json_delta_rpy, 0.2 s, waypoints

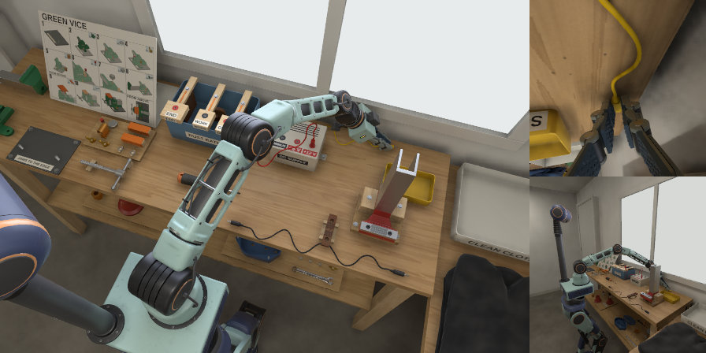R 700 -418 24, 23 -64 -73, 94 33 1, 12. Base. Camera -104 -283 1091, 46 16 -87, 31 -95 -1

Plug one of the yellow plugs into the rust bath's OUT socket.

{"arm": {"position": {"x": -0.3, "y": -0.9, "z": 11.0}, "grip": 0.00}, "base": {"forward": -0.2, "left": -0.2, "turn_left": 0.0}}
